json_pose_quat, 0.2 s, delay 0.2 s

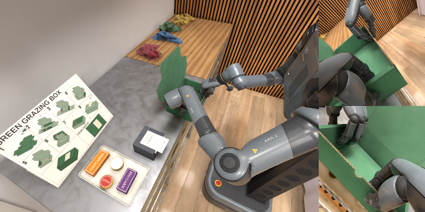R 432 -87 857, 1 0 -100, 99 15 1, 0, tips 17 41 123, 24 56 125, 6 53 125, -13 49 120. L 506 76 847, 0 -2 -100, 5 100 -2, 15, tips 17 -31 122, 25 -62 125, 6 -63 124, -14 -63 120. Base. Camera 356 658 1555, 30 -59 -75, -89 -45 -1
{"right": {"position": [0.432, -0.087, 0.857], "rotation": [0.005, 0.654, 0.757, 0.003], "gripper": 0.000, "thumb": [0.017, 0.041, 0.123], "index": [0.024, 0.056, 0.125], "middle": [0.006, 0.053, 0.125], "ring": [-0.013, 0.049, 0.120]}, "left": {"position": [0.506, 0.076, 0.847], "rotation": [0.002, -0.024, -1.000, 0.010], "gripper": 0.015, "thumb": [0.017, -0.031, 0.122], "index": [0.025, -0.062, 0.125], "middle": [0.006, -0.063, 0.124], "ring": [-0.014, -0.063, 0.120]}, "base": [0.000, 0.000, 0.000]}

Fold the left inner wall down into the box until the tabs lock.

{"right": {"position": [0.432, -0.090, 0.858], "rotation": [0.005, 0.654, 0.756, 0.000], "thumb": [0.018, 0.068, 0.110], "index": [0.022, 0.035, 0.115], "middle": [0.006, 0.044, 0.120], "ring": [-0.013, 0.046, 0.119]}, "left": {"position": [0.508, 0.081, 0.852], "rotation": [0.002, -0.025, -0.992, 0.120], "gripper": 0.000, "thumb": [0.019, -0.056, 0.112], "index": [0.023, -0.040, 0.116], "middle": [0.006, -0.055, 0.121], "ring": [-0.014, -0.060, 0.120]}}
